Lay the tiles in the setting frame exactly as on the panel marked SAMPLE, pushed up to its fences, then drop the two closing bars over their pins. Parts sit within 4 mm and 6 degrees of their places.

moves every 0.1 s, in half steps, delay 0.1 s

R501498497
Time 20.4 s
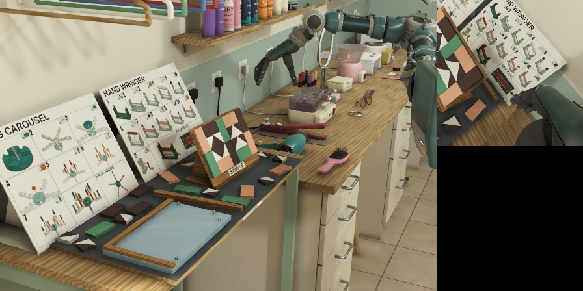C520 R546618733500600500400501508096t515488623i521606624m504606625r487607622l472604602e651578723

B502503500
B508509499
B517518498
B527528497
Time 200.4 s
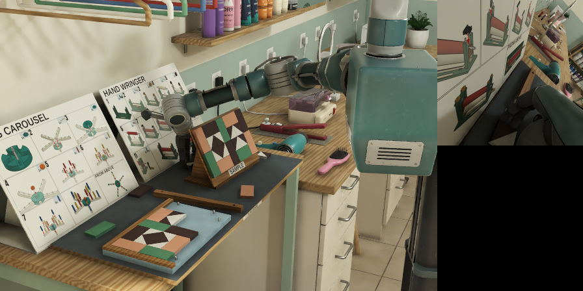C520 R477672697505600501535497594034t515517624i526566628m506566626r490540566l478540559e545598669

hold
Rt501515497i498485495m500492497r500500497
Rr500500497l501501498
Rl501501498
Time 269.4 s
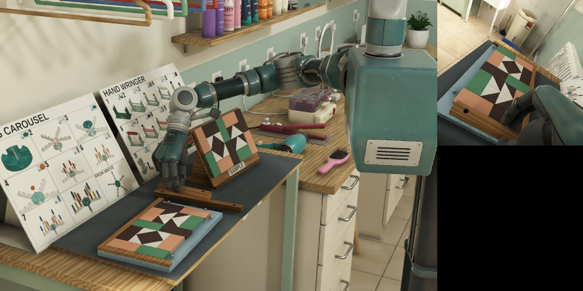C520 R475660619513599493458499409013t515532624i524560626m507560625r490543556l478542551e551596672

R505508492500498500500
R503500497500498500500
hold
R501498497
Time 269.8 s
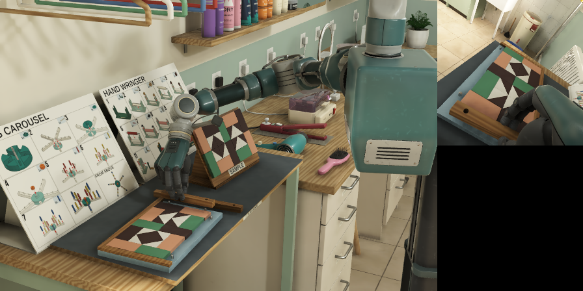C520 R476663616513599493460498408013t515532624i524560626m507560625r490543556l478542551e550597671

R501498497500502500500
R500500500500504500500
R500504500499508498500
R500506500
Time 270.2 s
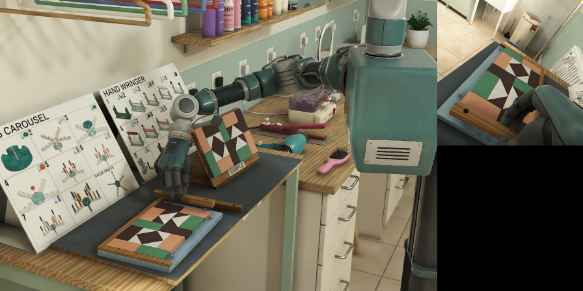C520 R476663616513599492460498409013t515532624i524560626m507560625r490543556l478542551e550598671

R502506499
R503504497
R503504497
R501508497
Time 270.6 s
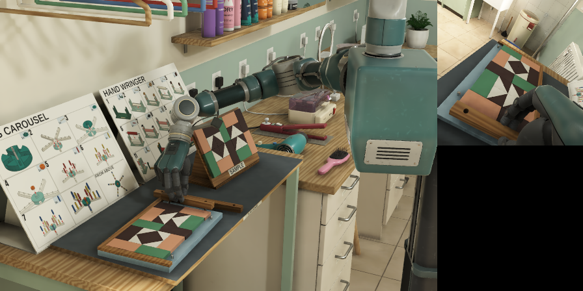C520 R476665616514599491457498410013t515532624i524560626m507560625r490543556l478542551e551598671

R501510497
R501506497
hold
hold
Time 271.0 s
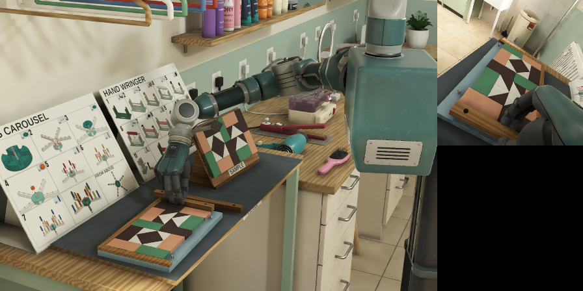C520 R476667616514599491457498410013t515532624i524560626m507560625r490543556l478542551e550599671

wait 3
R504500499
Rt502513497m499494498
hold
hold
Rt501507498i500496499m500497499
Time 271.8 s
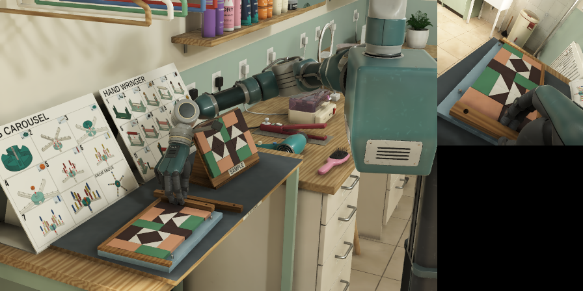C520 R476667616514599492457498410013t514532624i524560626m506560625r490543556l478542551e551599671

Rt500500499i500499500m501500500
Rt500499500i500501500m500501500
Rt500499500i499502500m500502500
Rt500498500i500503500m500503500
Rt500498500i500503500m500504500
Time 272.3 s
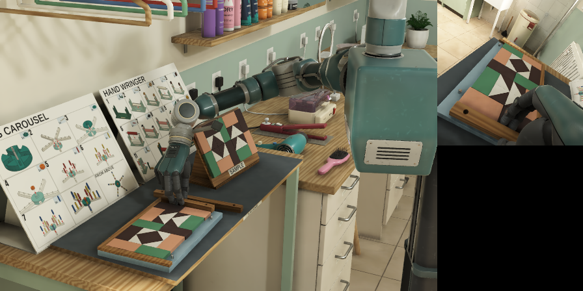C520 R476667616514599491457498410017t514529624i523562626m506562625r490543556l478542551e551599671

Rt501496500i500506500m500506500r500499504l500499503
Rt501498500
Ri500503500m500503500r500498507l501498506
Rl500499503
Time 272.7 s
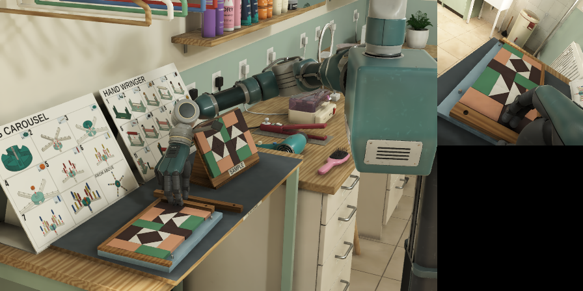C520 R476667616514599492457498410026t515526624i523567626m506567625r490542559l478541553e551599671

Rr500500503l500500503
Rr500500502l500500502
Rr500500502
hold
Rr500500502l500500501
R502490499t500499500i500501500r500499501
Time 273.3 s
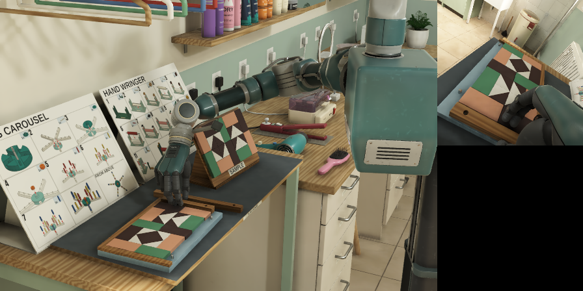C520 R476667616514599492457498410026t515526624i524567626m506568625r490541565l478540558e551599671

R502476499e499486504
R508468504501500504500l501499501
R518470515503498508500
R534480530506496511500t500499500m500501500
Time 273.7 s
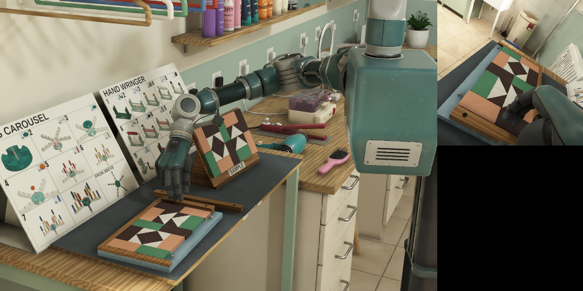C520 R477663617512599492457498410027t515526624i524568626m506568625r490540566l479539559e551597672

R546490545508494516500
R547500547508494516500
R539508537507496512500
R525510521503496508500
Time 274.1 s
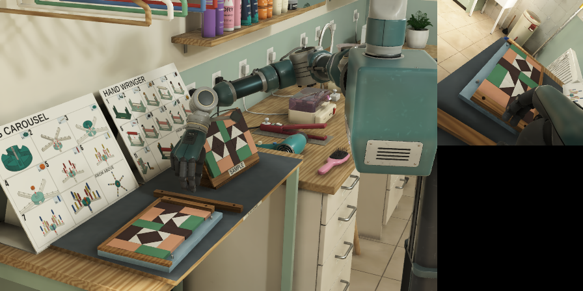C520 R485661626502600497461498408029t515525624i524568626m506569625r490540566l479539559e563592677

R512506509501498504500
hold
hold
hold
R501526496
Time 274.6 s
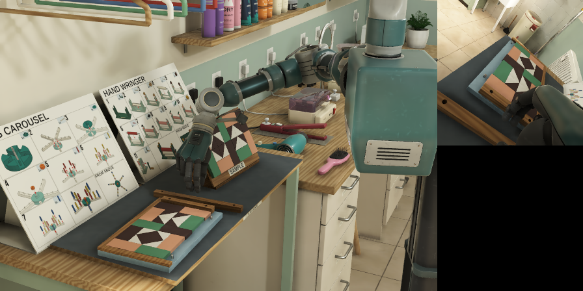C520 R487662629499600499462498408029t515525624i524568626m506569625r490540566l479539559e567591678

R501550496500502500500
R503554497
R502536499
R503522497
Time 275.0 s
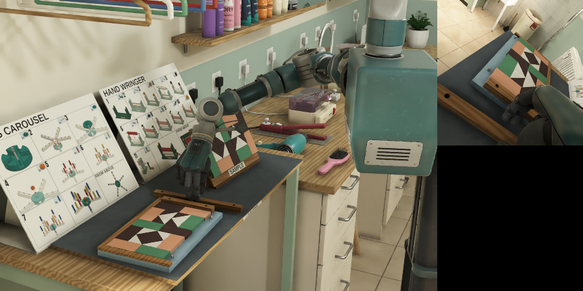C520 R486670629500600498461498408029t515525624i524568626m506569625r490540566l479539559e565594677

R501512497
R501506497
hold
hold
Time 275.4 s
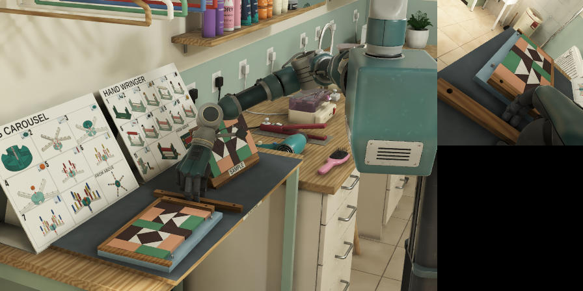C520 R486673628499600499461498408029t515525624i524568626m506569625r490540566l479539559e565595676

R504496499
R504490499t500503500i500495499m500497500
R501488497t500505500i500493499m500495500
Ri500494500m500495500
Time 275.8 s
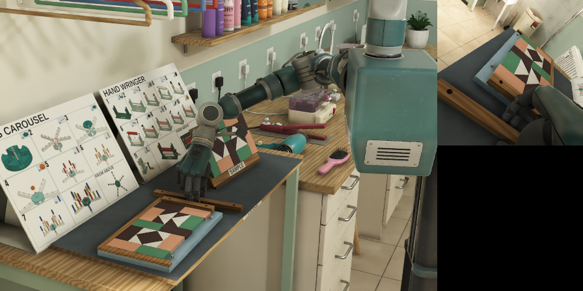C520 R487672629500600499461499408026t515526624i524566625m506567625r490540566l479539559e565595677

Rt500504500i500496500m500495500
Rt500504500i500496500m500495500
Rt500504500i500499500m500495500
Rt500499500m500494500
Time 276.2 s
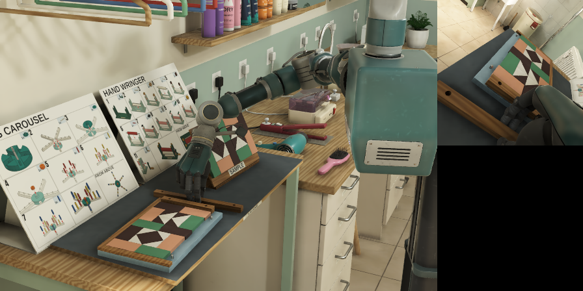C520 R486671628500600498461498408016t515530624i524561626m506561626r490540566l479539559e565595677

Rt500503499i500498499m500498499
Rt501508497i499495498m500497497r500501498l500500498
Rt501515496i499493498m499495497r500500497
Rl501500497
Rt501512497r500500497
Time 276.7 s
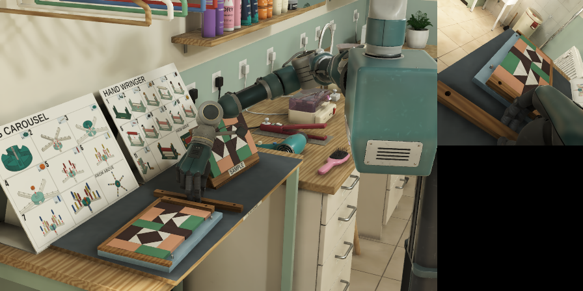C520 R486671628500600498461498408014t515532624i524560625m506560625r490540564l479539558e565595677

Rr500500497l501501497
Rm500494497r500500497
hold
R503496497r500500497l500500498
R503480497
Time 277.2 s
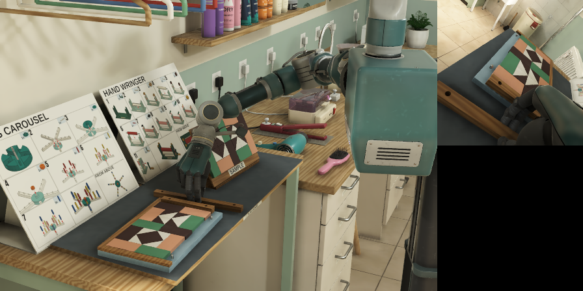C520 R486671628500600498461498408013t515532624i524560625m506560625r491540560l479540554e565595677

R502462495500502500500
R500446483500512500500m500495498r499501498l500501498
R502442470500524500500
R502456459500534500500e513476506
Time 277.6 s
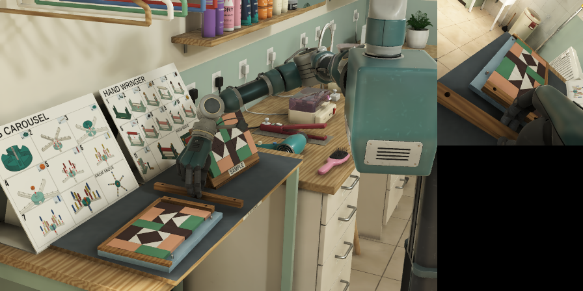C520 R486665627500600498458498409013t515532624i524560625m506560625r490540558l479540552e567592677

R502474452500538500500r500502499l500501499
R499490451500538500500
R501496451500538500500
R501498451500540500500
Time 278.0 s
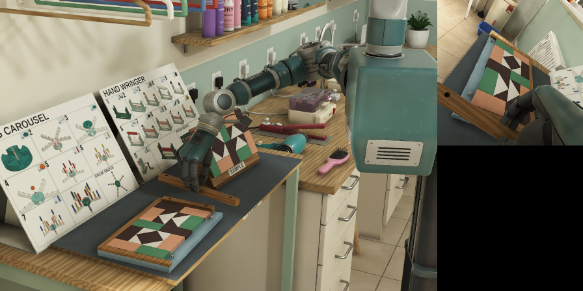C520 R486659619499600499437499422013t515532624i524560625m507560625r490542556l478542551e568589678

R503498450500540500500
R503498450500540500500
R501498451500538500500
R499500451500538500500
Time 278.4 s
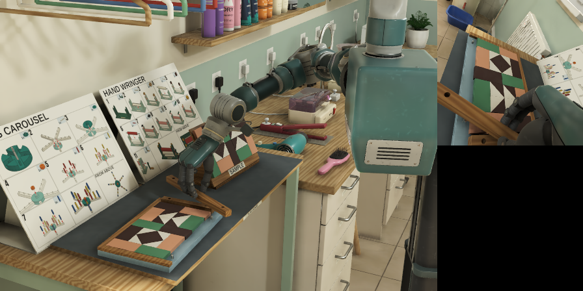C520 R486659609499600499418499443013t515532624i524560625m507560625r490542556l478542551e565591677

R499498451498540501500
R502498452498540501500e461528480
R502498452500540500500
R499498451500540500500
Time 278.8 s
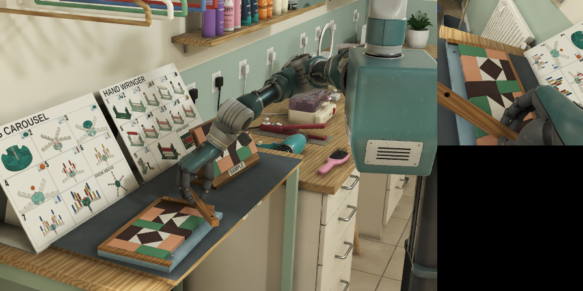C520 R486659600499600499406499467013t515532624i524560625m507560625r490542556l478542551e559598674

R499500451500540500500
R502500452500538500500
R502498452503538501500
R501498451502538499500
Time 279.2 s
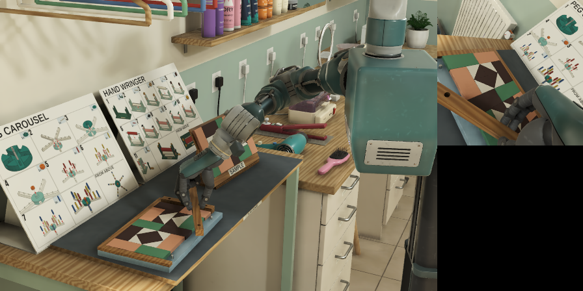C520 R486659591499600499400499495013t515532624i524560625m507560625r490542556l478542551e548606667

R499500451500540500500
R499502451500540500500
R500506453502538499500
R502518459502532499500e461534440
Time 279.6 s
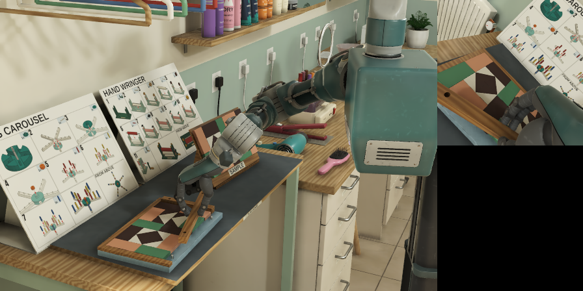C520 R485659581499600499403499523013t515532624i524560625m507560625r490542556l478542551e536616655

R502530470502524499500
R502524482500514500500
hold
hold
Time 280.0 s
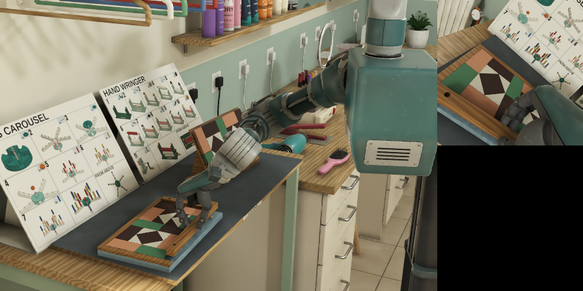C520 R485664575499600500408499540013t515532624i524560625m507560625r490542556l478542551e531623645

hold
R501504497498502501500
R499508498496504501500
R499508498
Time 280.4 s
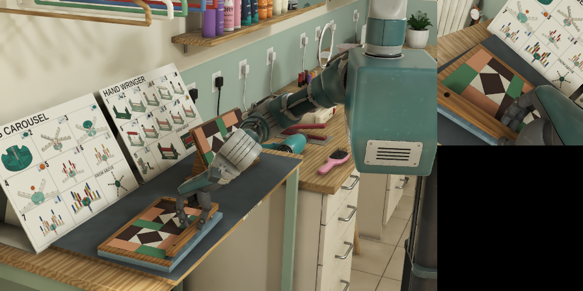C520 R485664575499600500409499540013t515532624i524560625m507560625r490542556l478542551e531623644

R501504497
R501504497
R501506497
R501508497
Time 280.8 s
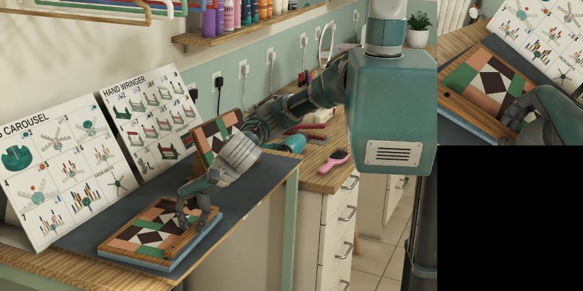C520 R485666575498600498409499542013t515532624i524560625m507560625r490542556l478542551e532624645

R503508497
R503506497
hold
hold
